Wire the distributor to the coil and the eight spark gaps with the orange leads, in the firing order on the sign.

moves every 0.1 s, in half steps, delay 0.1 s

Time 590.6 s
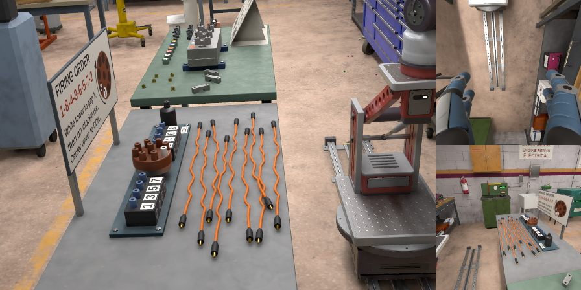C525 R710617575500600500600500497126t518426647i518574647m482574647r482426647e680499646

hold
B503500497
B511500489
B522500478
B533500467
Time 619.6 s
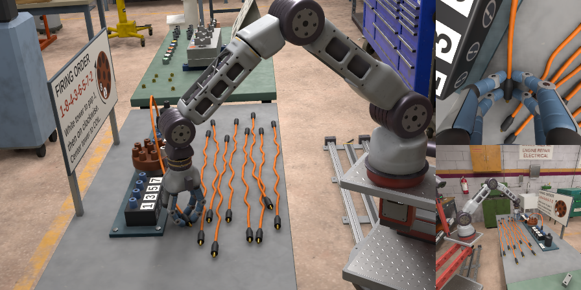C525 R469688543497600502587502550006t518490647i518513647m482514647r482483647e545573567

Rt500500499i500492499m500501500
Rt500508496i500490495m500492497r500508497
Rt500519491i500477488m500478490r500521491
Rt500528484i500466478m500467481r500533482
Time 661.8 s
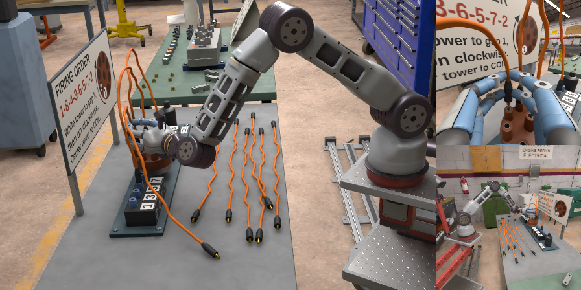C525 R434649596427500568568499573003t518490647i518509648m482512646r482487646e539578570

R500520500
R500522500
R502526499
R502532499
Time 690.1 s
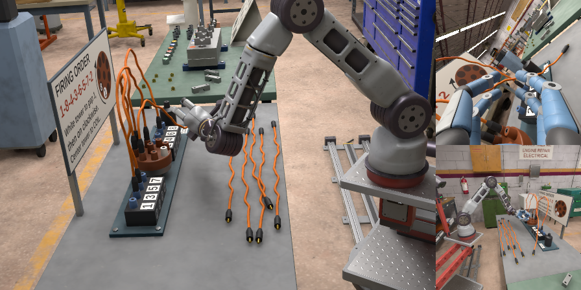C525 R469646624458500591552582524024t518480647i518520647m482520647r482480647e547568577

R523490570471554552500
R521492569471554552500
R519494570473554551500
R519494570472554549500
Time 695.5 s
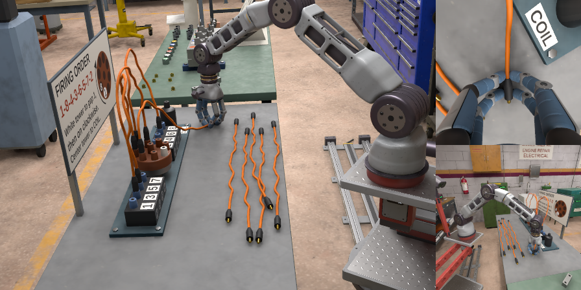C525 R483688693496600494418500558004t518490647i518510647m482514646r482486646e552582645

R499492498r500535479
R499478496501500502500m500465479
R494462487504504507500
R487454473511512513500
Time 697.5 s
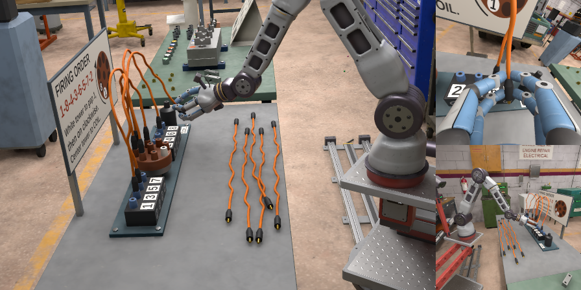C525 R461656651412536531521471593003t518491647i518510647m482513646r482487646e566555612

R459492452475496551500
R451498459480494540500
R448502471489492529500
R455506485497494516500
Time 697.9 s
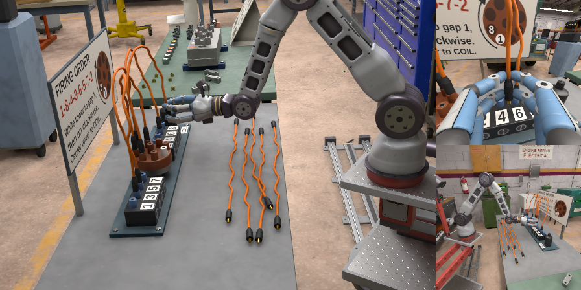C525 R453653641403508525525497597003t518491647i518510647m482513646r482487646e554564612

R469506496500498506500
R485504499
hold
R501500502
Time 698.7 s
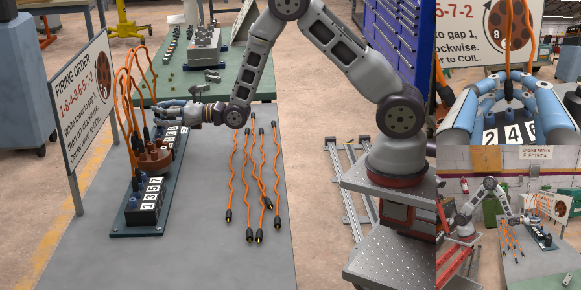C525 R446654639403501522522500597003t518491647i518510647m482513646r482487646e548569613

R490532501506498500500
R494526502
R496526501503500501500
R498520501
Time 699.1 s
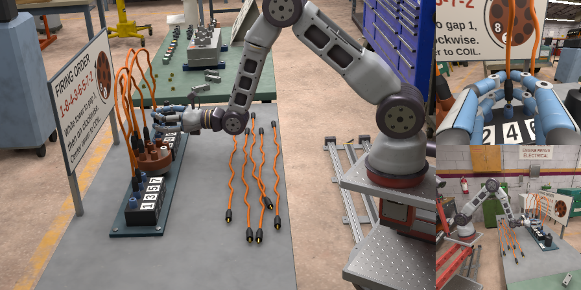C525 R444659639402500522522496598003t518491647i518510647m482513646r482487646e544574614

R500520500
R502520499
R502528499
R502534499
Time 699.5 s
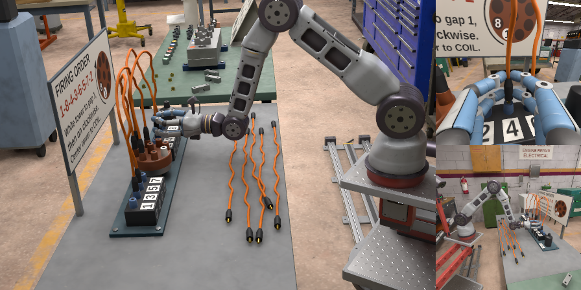C525 R444662639402499522522496598003t518491647i518510647m482513646r482487646e541577615

R504530501
R504530501
R504526501
hold
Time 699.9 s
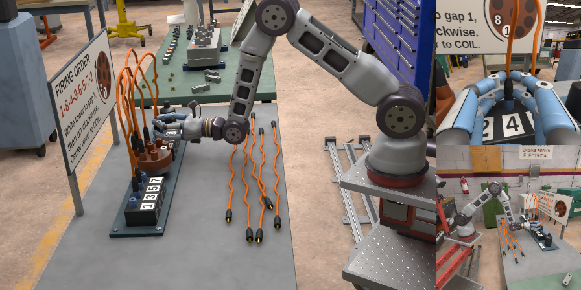C525 R444665639402498521522496598003t518491647i518510647m482513646r482487646e539579616

hold
R502522499
R502510499
R500500500
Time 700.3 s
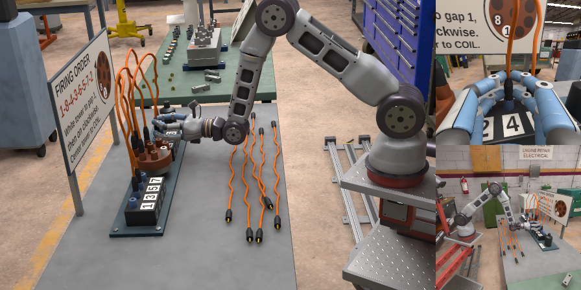C525 R444665639402498522522496598003t518491647i518510647m482513646r482487646e539579616

R500496500
R501496502
hold
hold
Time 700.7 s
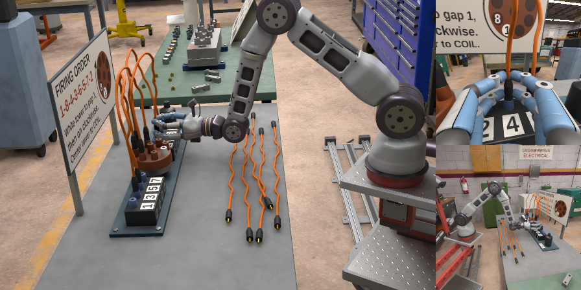C525 R444665639402500522522496598003t518491647i518510647m482513646r482487646e540578615

R500496500
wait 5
R500498500t500524487i500467479m500468482r500531482
R500500500t500511494i500483490m500482492r500517492
R503500501t500495499i500502498m500500499r500500499
R506500500t500489500i500510500m500507501r500493501
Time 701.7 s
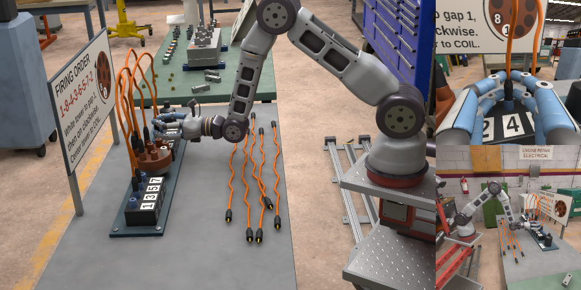C525 R444664639402500522522496598003t518491647i518510647m482513646r482487646e540578615

R516496499501500497500t500488501i500511501m500508501r500493501
R531492498500502494500i500510501m500508501r500494501
R546488506506504485500t500498500i500504500m500503500r500497500
R556486517515504474500r500499500
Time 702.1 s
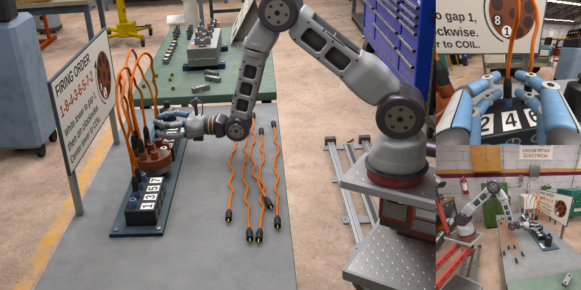C525 R447663639402501522522496597024t518479647i518520647m482520647r482480647e542575615

R559486533528504457500i500499500r500501500
R554490543539502445500m500499500
R549494545542496437500
R545498548542492436500
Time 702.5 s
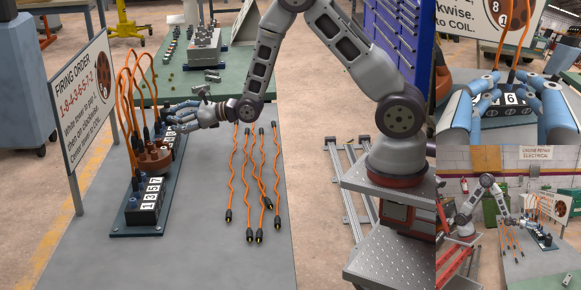C525 R459662645406523527520472594025t518480646i518520647m482521647r482479647e556563614

R546498550539488434500
R547500554537484435500
R548500556532480439500
R548502556527478441500
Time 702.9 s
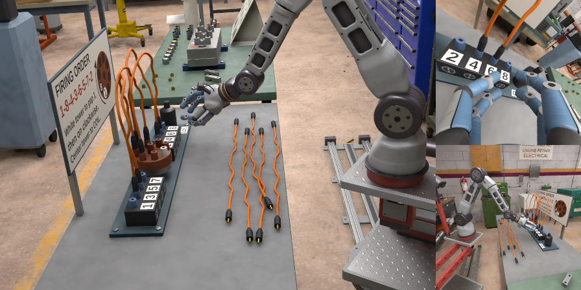C525 R469662656422553531493442581024t518480646i518520647m482520647r482480647e570553613

R549502558523474442500
R552502563520470439500
R556504568516466440500
R554502562509464444500
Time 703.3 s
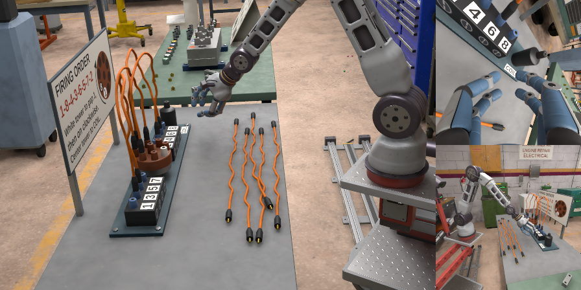C525 R480663668443576531453439564024t518480646i518520647m482520647r482480647e576551615

R552502561504460448500
R552504561499454448500
R552506563493448447500
R552506563487444449500
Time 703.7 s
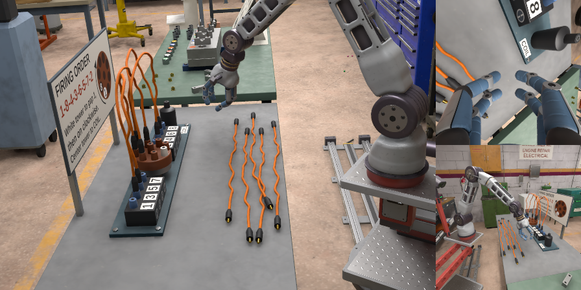C525 R491664681468592522418461543024t518480646i518520647m482520647r482480647e575553622

R549506560486448456500
R545508554484456465500
R538512546485470475500
R528518533489486487500
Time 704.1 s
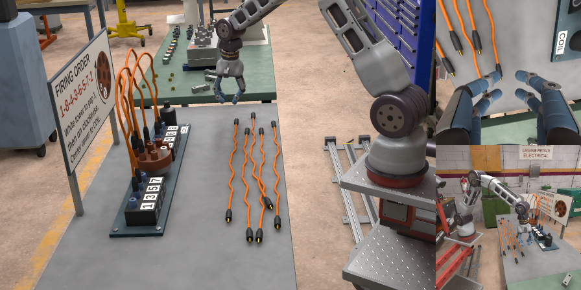C525 R502665693493600506401493511024t518480646i518520647m482520647r482480647e570561634

R517518520494496494500
hold
hold
hold
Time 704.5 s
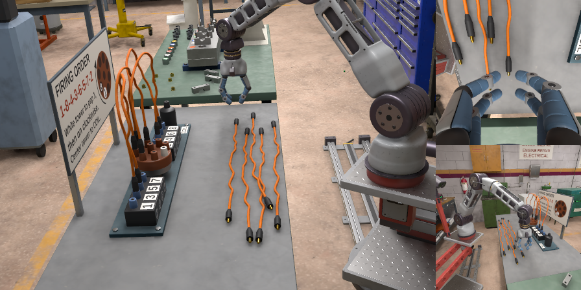C525 R507668698500600500400500505024t518480646i518520647m482520647r482480647e568565639

hold
R499518492
R499536484
R499554477502502499500
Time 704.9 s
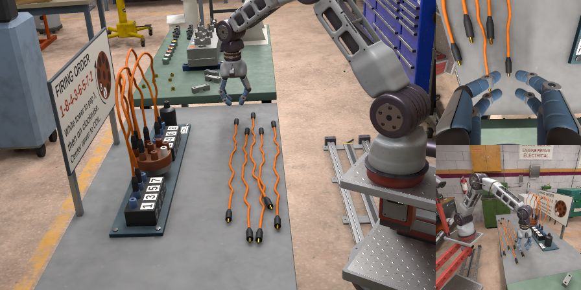C525 R506671697500600500400500505024t518480646i518520647m482520647r482480647e568565639

R499562477
R498560480
R498552488
R500538494
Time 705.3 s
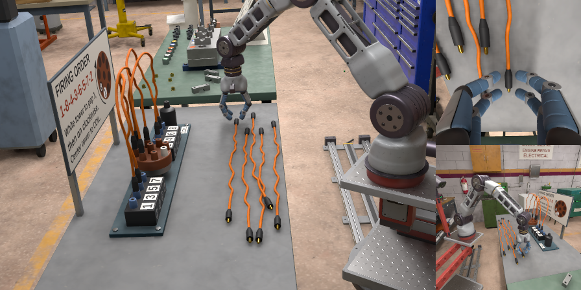C525 R506682693500600501400500506024t518480646i518520647m482520647r482480647e565567640

R500528500
R500516500
R500512500
hold
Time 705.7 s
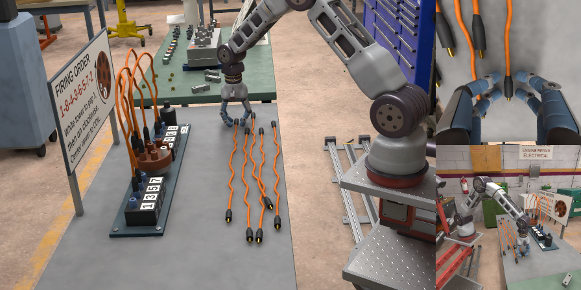C525 R506688692500600501400500506024t518480646i518520647m482520647r482480647e563569641

hold
Rt500501500i500498500m500498500r500502500
Rt500505500i500495500m500495500r500506500
Rm500495500
Rt500505500i500495500m500495500r500506500
Rt500505500i500495500m500495500r500506500
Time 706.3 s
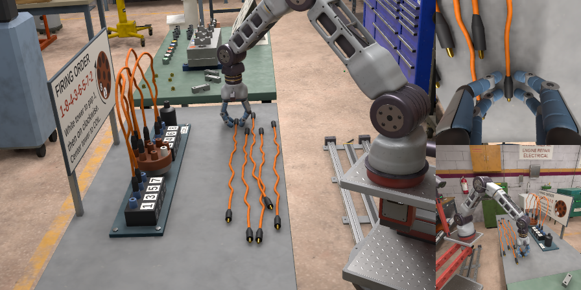C525 R506688692500600501400500506017t518483646i518517647m482516647r482484647e563570641

Rt500504500i500495500m500499500r500501500
Rt500505500i500495500
Rt500505500i500495500m500500499
Rt500503498i500494497m500492497r500508497
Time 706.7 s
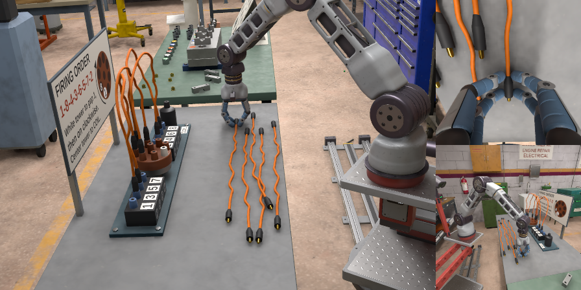C525 R506688692500600501400500506008t518488647i518512647m482515647r482485647e563569641

Rt500513493i500480490m500477490r500523490
Rt500522488i500468481m500465482r500535481
Rt500519491i500472485m500470485r500530485
R500498500t500518491i500474486m500472486r500528486
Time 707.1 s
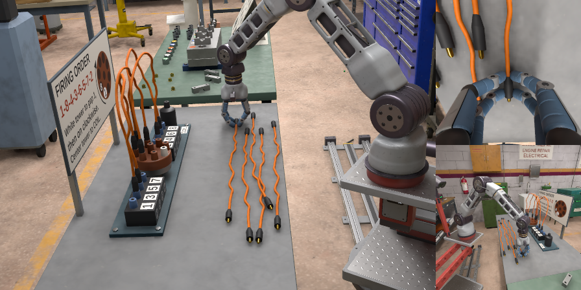C525 R506688692500600501400500506004t518490646i518510646m482514646r482487646e563570641

R497486499503500501500
R491472499502500506500
R475460496496506514500
R461456496489512523500
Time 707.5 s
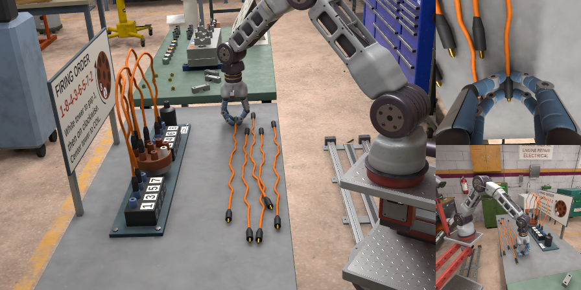C525 R505685692498600502400498506004t518490646i518510646m482513646r482487647e564568640

R448456496480522534500
R444460497474530542500
R443460500469534546500t500519491i500472485m500471485r500529485
R443462500467534547500t500521489i500469482m500468482r500532482
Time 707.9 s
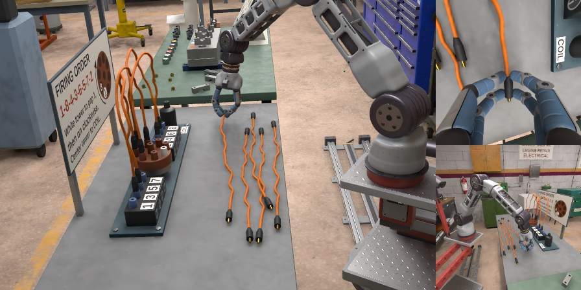C525 R495677691476597491405478521004t518490646i518510646m482513646r482487647e567566641

R442460502467534547500t500523487i500466479m500465479r500535479
R441460501466534545500t500524486i500465478m500463478r500537478
R441458499465536545500
R440456497464536544500
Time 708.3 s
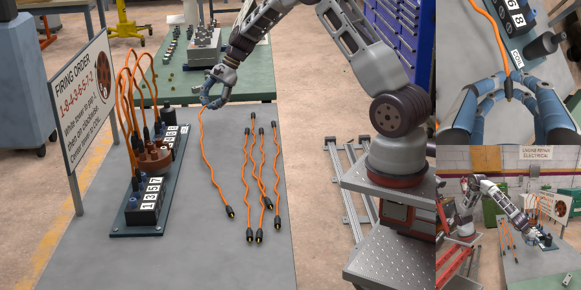C525 R482668690444581480423459550004t518490646i518510646m482513646r482488646e570566644

R442456498464534544500
R444458495463534542500
R447458492461536542500
R451458491461536540500
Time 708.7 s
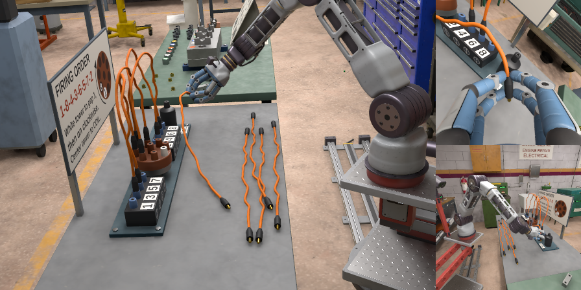C525 R469658689419554479452457576004t518490646i518510646m482513646r482488646e570568646

R457460491460536539500
R460464488460538539500
R465468484460540539500
R471472482461540536500
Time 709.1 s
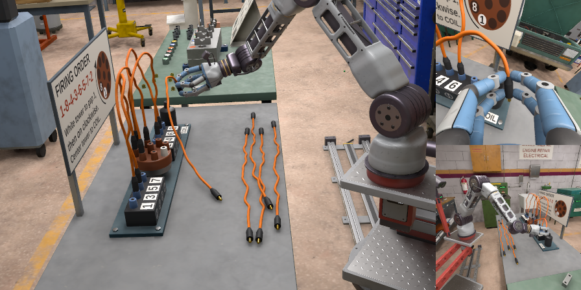C525 R459649687404525491484473595004t518490646i518510646m482513646r482488646e567568644

R477476480466534532500
R479482480475528525500
R474496485484516516500
R472506490
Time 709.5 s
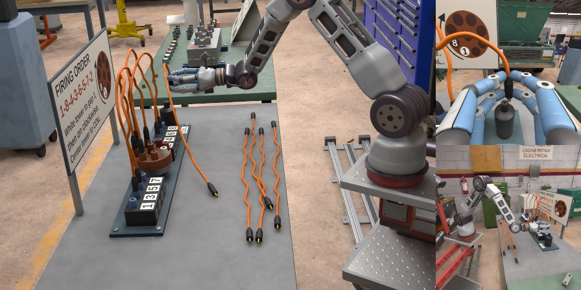C525 R454643684401503511511496599004t518490646i518510646m482513646r482488646e562568638

R480508496499500503500
hold
hold
hold
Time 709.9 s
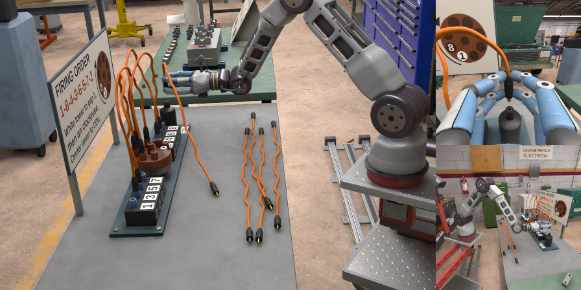C525 R450644682401501513513499599004t518490646i518510646m482513646r482488646e559570638

hold
hold
hold
hold
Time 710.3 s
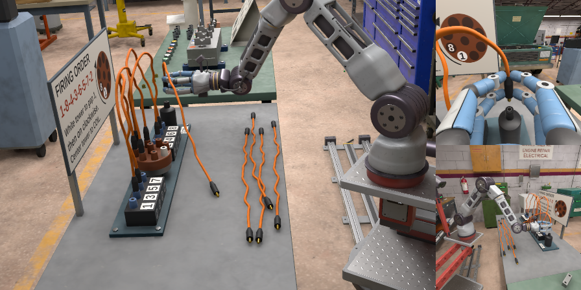C525 R450644682401500513513499599004t518490646i518510646m482513646r482488646e559570638

hold
R498502501
R496510501499500498500
R494520502496500495500
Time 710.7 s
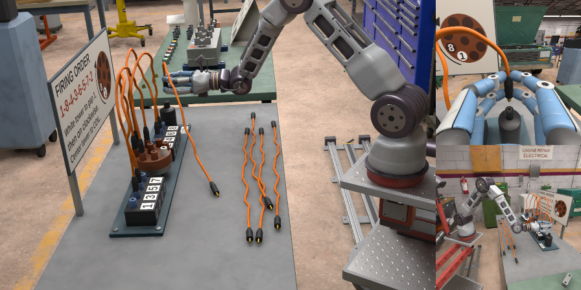C525 R450644682401501513513499599004t518490646i518510646m482513646r482488646e559570638

R494526500
R494526500497500497500
R496524501
R501518502
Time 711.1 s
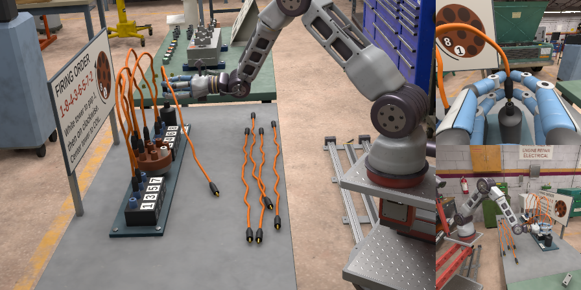C525 R449649683401503513513501599004t518490646i518510646m482513646r482488646e557573639

R500520500
R500522500
R502526499
R504534499
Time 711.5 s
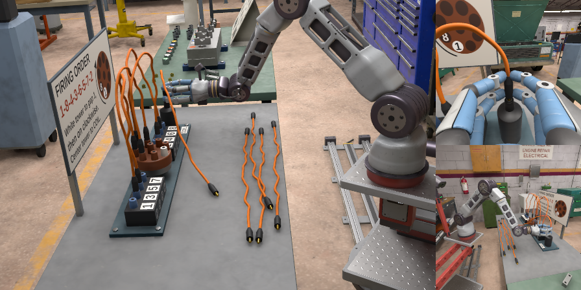C525 R449652683401503513513501599004t518490646i518510646m482513646r482488646e555575640

R504532499
R504532499
R504526499
hold
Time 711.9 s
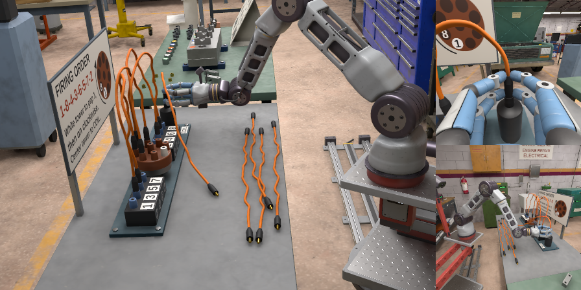C525 R449655683401502513513501599004t518490646i518510646m482513646r482488647e554577641

hold
R502522499
R502512499
R500502500
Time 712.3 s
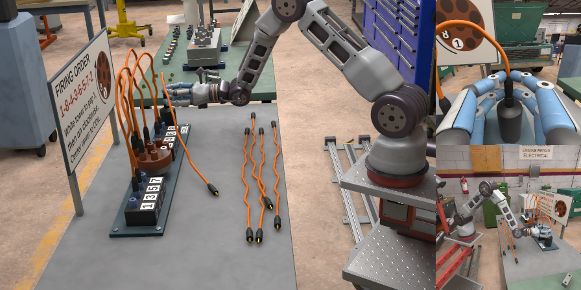C525 R449655683401501513513501599004t518490646i518510646m482513646r482488647e554577641

R500498500
R500496500
hold
hold
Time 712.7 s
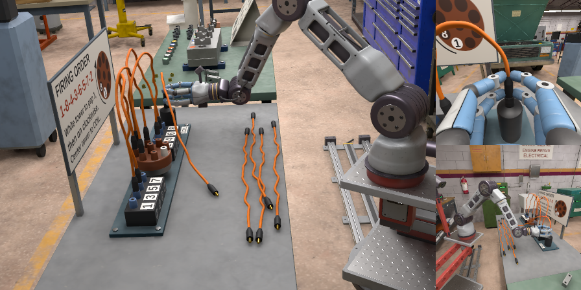C525 R449654683401503513513501599004t518490646i518510646m482514646r482488647e555576641

hold
hold
R500496500
hold
hold
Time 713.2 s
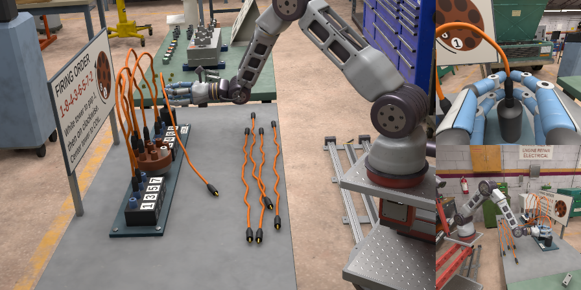C525 R449654683401504513514501599004t518490646i518510646m482514646r482488647e555576641

hold
R500498500t500521488i500468481m500466481r500533480
R500500500t500509495i500483491m500481491r500518491
R502500499t500495500i500502499m500499499r500499499
R506500498t500490501i500510501m500506500r500492500
R517498494499500498500t500489501i500512501m500507500r500492500
R530498490496500495500m500507500r500493500
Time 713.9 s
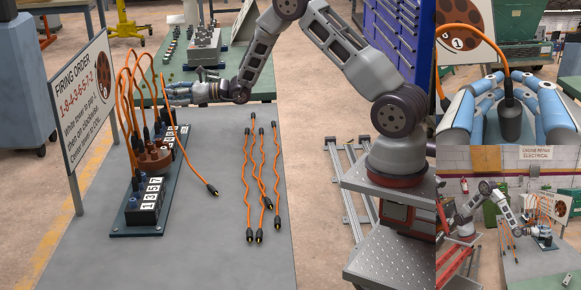C525 R449654682401504513514501599014t518484646i518514646m482517647r482484646e555576641

R547502476493500492500t500498500i500504500m500503500r500497500
R556508460487498487500
R564512439476492478500i500499500m500499500r500501500
R566514425465486470500
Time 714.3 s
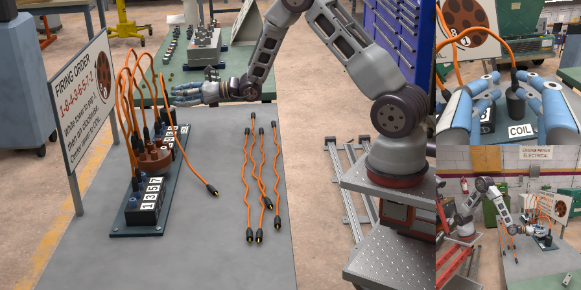C525 R459655676401512512513507599025t518479646i518521646m482521647r482479647e560570638

R560510421460484461500
R551506420460484456500
R544502418463488453500
R540500417467492452500
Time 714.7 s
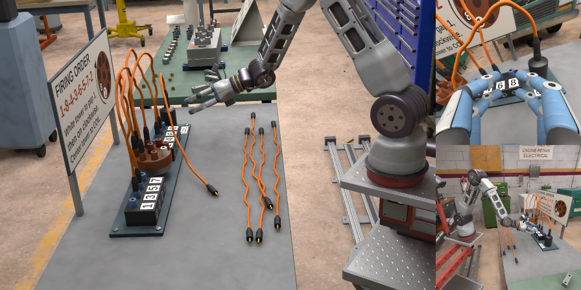C525 R472658660408539495508531595025t518480646i518520647m482520647r482480647e571558630

R537494414474498452500
R534490413479502454500
R529488408482506459500
R527488409484508463500
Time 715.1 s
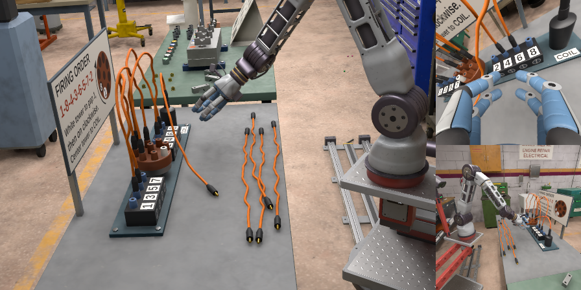C525 R480657641425565485520543588025t518480646i518520647m482520647r482480647e581549617

R524486406482512466500
R522484406481514468500
R520486407482516470500
R519488410482516470500
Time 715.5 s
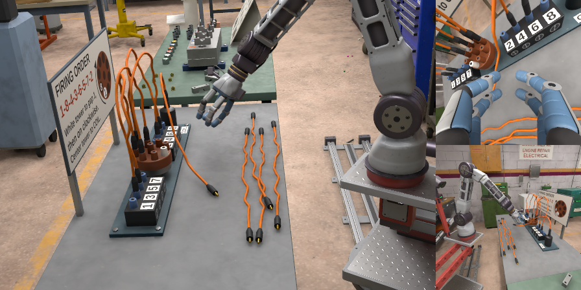C525 R485655622441579482537546580025t518480646i518520647m482520647r482480647e588545606

R516490408481518468500
R513494411482522466500
R512496414488526464500
R510500417493528460500
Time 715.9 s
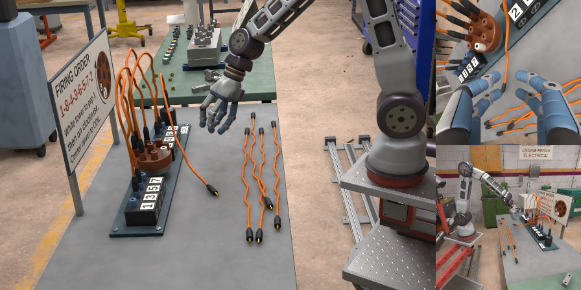C525 R489653603457588480558544568025t518480646i518520647m482520647r482480647e591543599

R511502418501530460500
R509508419508532461500
R511516412518530467500
R510526410524528471500
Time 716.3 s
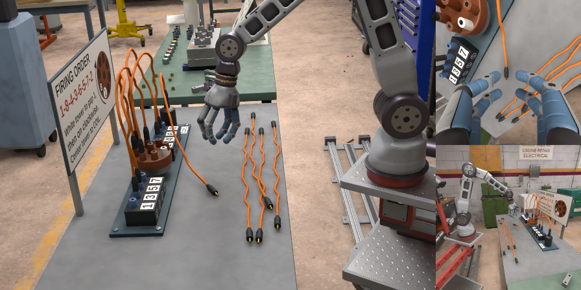C525 R492654586479597490581523554025t518480646i518520647m482520647r482480647e587544593

R510532417522518478500
R508536430518510484500
R507534451509502489500
R505530471504498492500
